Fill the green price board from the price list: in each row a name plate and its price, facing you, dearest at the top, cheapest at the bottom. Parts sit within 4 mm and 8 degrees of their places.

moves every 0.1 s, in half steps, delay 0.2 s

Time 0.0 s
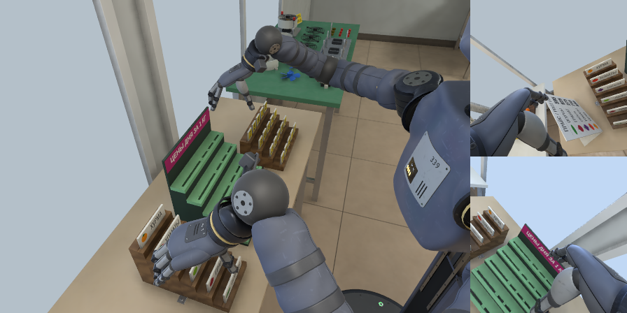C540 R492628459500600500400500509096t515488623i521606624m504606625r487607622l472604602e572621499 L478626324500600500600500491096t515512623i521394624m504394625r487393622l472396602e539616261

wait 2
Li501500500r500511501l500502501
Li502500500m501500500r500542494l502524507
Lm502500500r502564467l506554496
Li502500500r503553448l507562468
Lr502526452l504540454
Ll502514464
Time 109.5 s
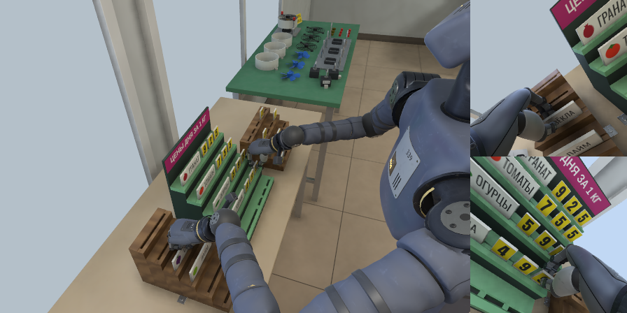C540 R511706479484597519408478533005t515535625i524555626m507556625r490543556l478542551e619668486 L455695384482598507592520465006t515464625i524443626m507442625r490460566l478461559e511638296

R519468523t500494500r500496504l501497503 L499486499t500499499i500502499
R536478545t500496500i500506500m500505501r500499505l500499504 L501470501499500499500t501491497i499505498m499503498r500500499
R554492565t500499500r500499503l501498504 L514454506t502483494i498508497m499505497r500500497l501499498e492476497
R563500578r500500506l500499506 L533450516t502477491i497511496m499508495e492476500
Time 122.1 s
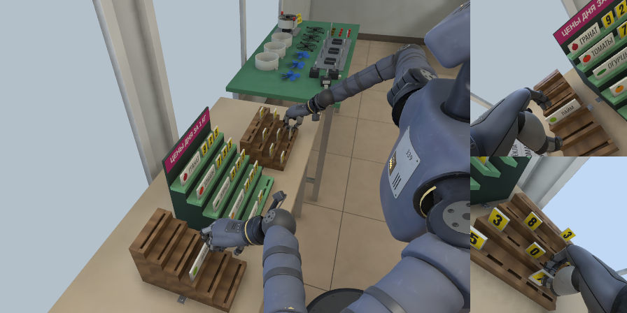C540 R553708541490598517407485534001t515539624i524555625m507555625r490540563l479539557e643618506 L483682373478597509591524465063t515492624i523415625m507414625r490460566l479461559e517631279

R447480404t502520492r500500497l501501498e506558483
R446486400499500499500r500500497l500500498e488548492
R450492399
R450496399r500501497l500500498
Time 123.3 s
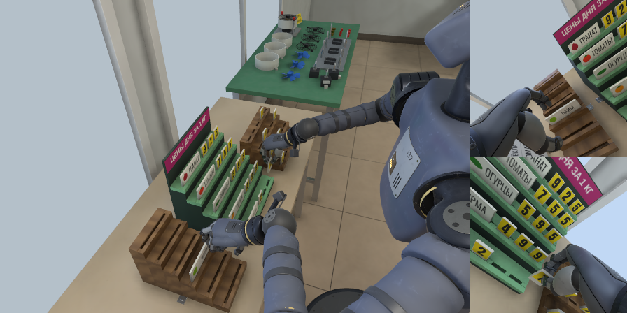C540 R523705477493599516407488535001t515539624i523555625m507555625r490542556l478542551e625663490 L483682373478597509591524465063t515492624i523415625m507414625r490460566l479461559e517631279

R481530438
R491532470
R500524492
hold
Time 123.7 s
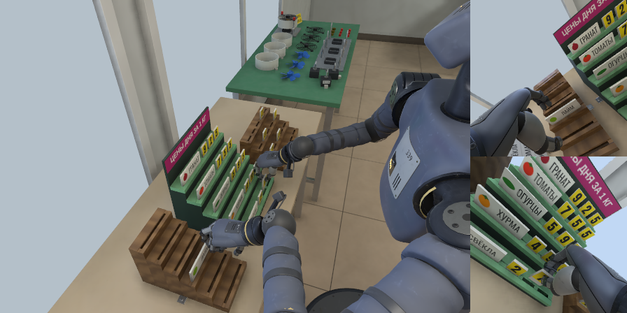C540 R518711463494599515407489535001t515539624i523555625m507555625r490543556l478542551e618672481 L483682373478597509591524465063t515492624i523415625m507414625r490460566l479461559e517631279

hold
hold
R499502501499500499500
R500504503496500498500
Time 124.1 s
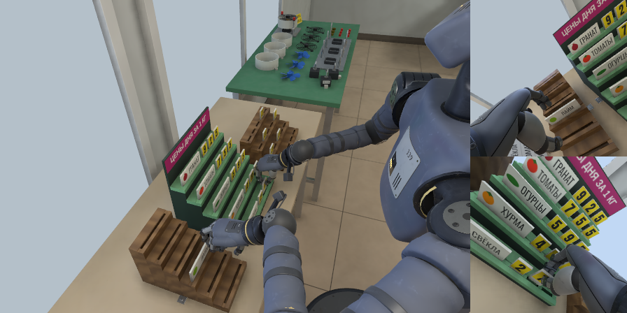C540 R518712462494599515407489535001t515539624i523555625m507555625r490543556l478542551e618673480 L483682373478597509591524465063t515492624i523415625m507414625r490460566l479461559e517631279

R500506503
R501508501
R500510500
R500512500
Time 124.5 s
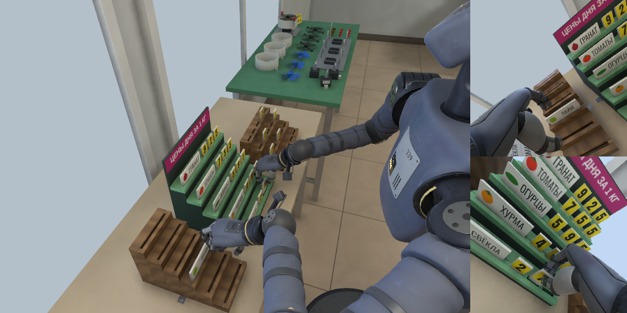C540 R518714463494599513407490535001t515539624i523555625m507555625r490543556l478542551e618672480 L483682373478597509591524465063t515492624i523415625m507414625r490460566l479461559e517631279

R500514500
R501516499
R501510499
hold
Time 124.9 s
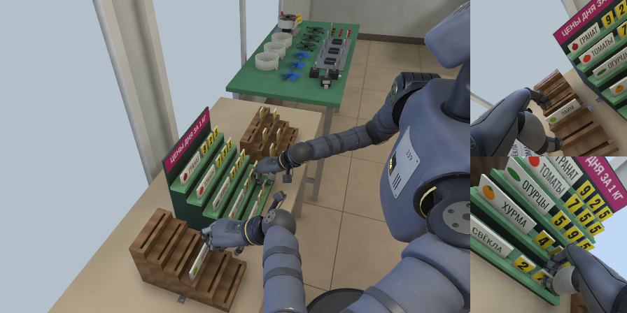C540 R518717463494599513407490535001t515539624i523555625m507555625r490543556l478542551e619673480 L483682373478597509591524465063t515492624i523415625m507414625r490460566l479461559e517631279

R500500500
hold
Rt502516494i499493497m499493496
R500500500503500503500t501505498i500498499m499497499
R501498499505500509500t500499500i500501500m500501500
R504496499509498516500t500498500i499502500m500502500
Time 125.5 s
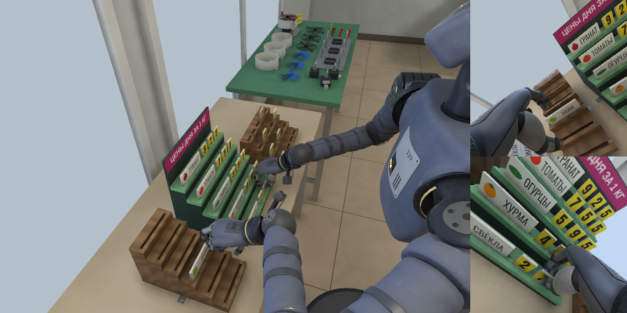C540 R518717463494599513407490535001t515539625i524555625m507555625r490543556l478542551e619673479 L483682373478597509591524465063t515492624i523415625m507414625r490460566l479461559e517631279

R504492499510498520500t500497500i500503500m501504500
R503478500507498513500t500496500i500504500m500504500
R504466507t500493500i500507500m500507500r500498504l500498503
R517470530499500501500i500505500m499505500r500499504l500499503
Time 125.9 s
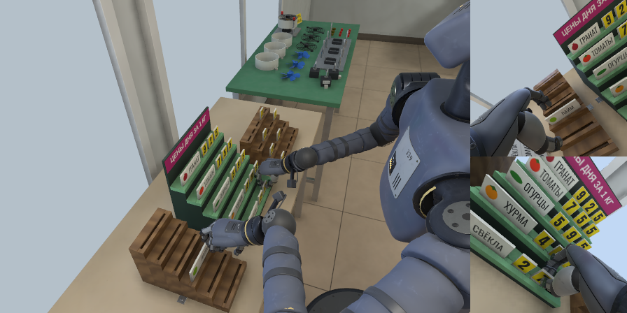C540 R519716463483597519408477533007t515536625i523558625m508558625r490543556l478542551e624673478 L483682373478597509591524465063t515492624i523415625m507414625r490460566l479461559e517631279

R534480558496500501500r500498507l501498506e542446551
R549490580494500503500l500499503e557422565
R556494593493500504500r500500504l501498504
R554496597493500504500r500500502l501499503
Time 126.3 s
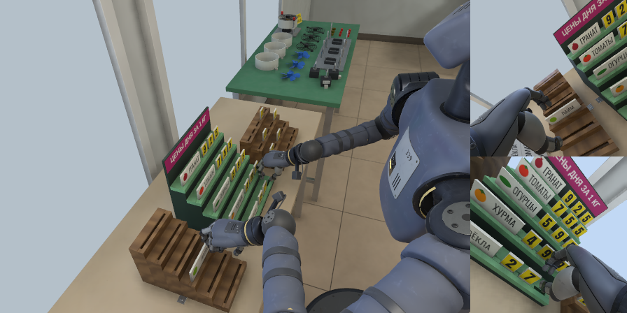C540 R523710471481597518409476533019t515530625i524563625m507564625r490541561l478540555e632662488 L483682373478597509591524465063t515492624i523415625m507414625r490460566l479461559e517631279

R550498598494500503500r500500502
R544500595493502501500r500500502l500500502
R540504591493502501500r500500502
R530516571496500501500
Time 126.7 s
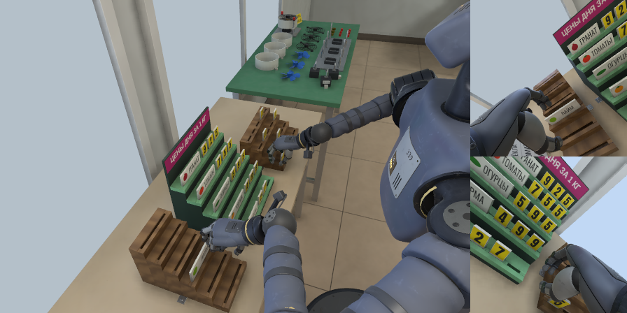C540 R535709492479597513409476534019t515530625i524563625m507564625r490541565l479539559e643642498 L484682373478597509591524465063t515492624i523415625m507414625r490460566l479461559e517631279

R517528545497500503500
R506534521
R501532504
R499520499e494512497
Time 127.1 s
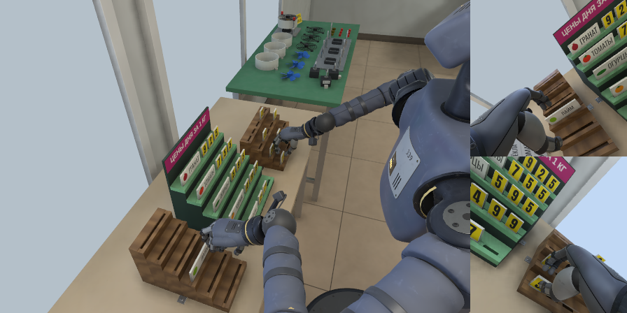C540 R540714506477597509410476535019t515530625i524563625m507564625r490541566l479539560e646639498 L484682373478597509591524465063t515492624i523415625m507414625r490460566l479461559e517631279

Re496500501
hold
hold
hold
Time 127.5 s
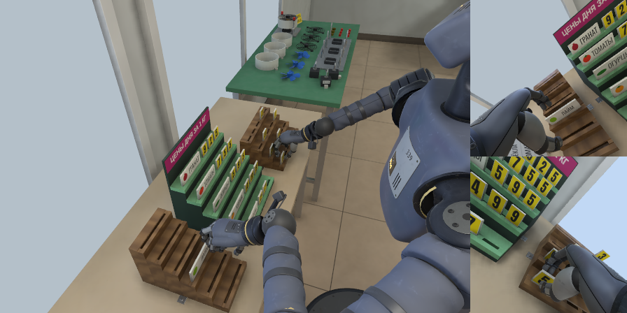C540 R540717506477597509410476535019t515530625i524563625m507564625r490541566l479539560e645640498 L483682373478597509591524465063t515492624i523415625m507414625r490460566l479461559e517631279

R501500501500500497500t500505500i500496500m500496500
R501500501497500494500t500506500i500495500m500495500
R501500501496500493500t500506500i500495500m500495500
R501500501498500491500t500506500i500494500m500495500
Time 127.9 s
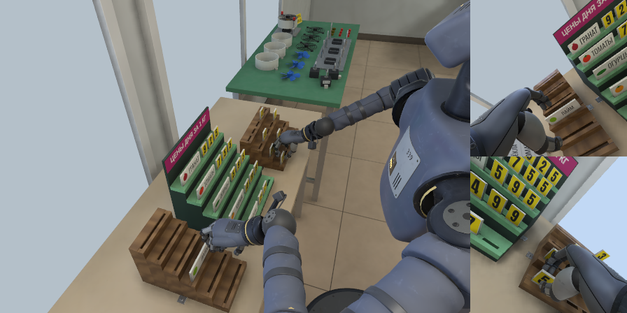C540 R540717506479597509409477535015t515532625i524562626m507562625r490541566l479539560e644639499 L483682373478597509591524465063t515492624i523415625m507414625r490460566l479461559e517631279

R499498501498500491500t500505500i500495500m500495500
R499496501496500493500t500505500i500494500m500495500
R500486500497500494500t500501500i500497500
R500474497t501509497i499496498m499497498r500500499l500500499
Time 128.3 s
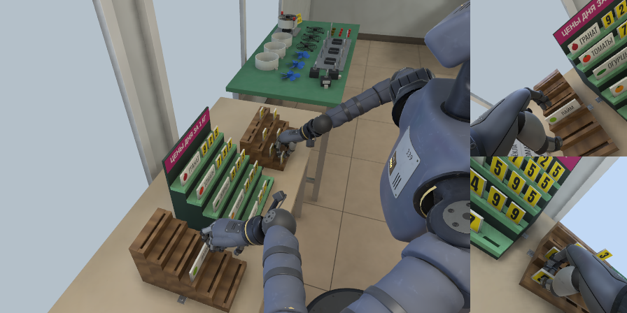C540 R541717506484599506408483536004t515537625i524556626m507557626r490541566l479539560e640634503 L483682373478597509591524465063t515492624i523415625m507414625r490460566l479461559e517631279

R495468486t501517493i498493496m499494496r500500497l501500497
R487468471t502523490i498491496m499492495
R472478446499500499500t502521491r500500497
R459490426500500497500i498490496m499491496r500500497l501501497
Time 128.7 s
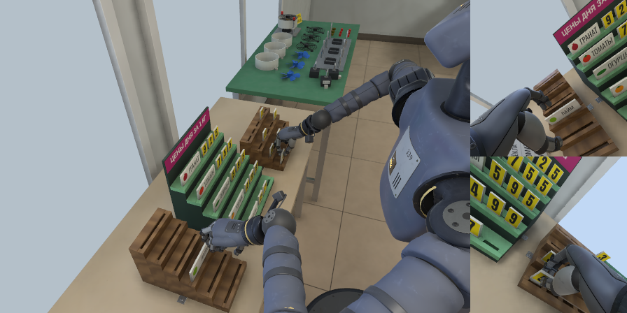C540 R540712504486599506408485536001t515539625i524555625m506555625r490541564l479539558e639629505 L483682373478597509591524465063t515492624i523415625m507414625r490460566l479461559e517631279

R453496416500500497500
R450498413497498497500r500500497
R452500419497498497500r500500497l500500498
R458502430
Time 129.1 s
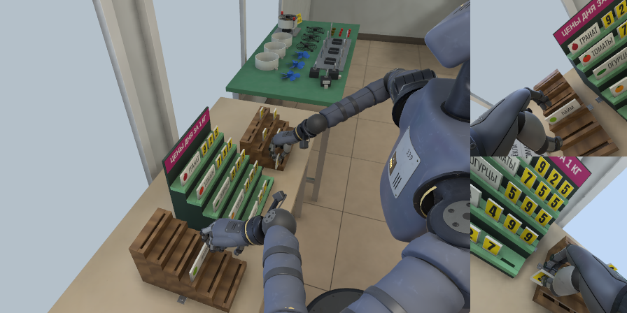C540 R531710488488599505408487536001t515539624i524554625m506555625r490541561l479540555e632645501 L483682373478597509591524465063t515492624i523415625m507414625r490460566l479461559e517631279

R472510455r500501497l500500498
R487516477
R496514493
Rr499501498l500501499
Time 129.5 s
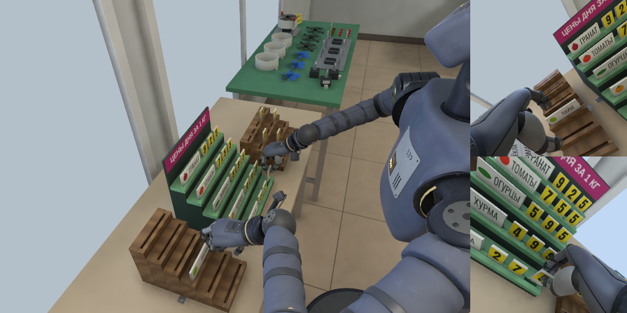C540 R523711475489599504407489536001t515539624i524554625m506555625r490541558l479540553e626657494 L483682373478597509591524465063t515492624i523415625m507414625r490460566l479461559e517631279

R500500500
hold
R501500499499500499500
R500502500499504496500i497490496r500501500l500501499
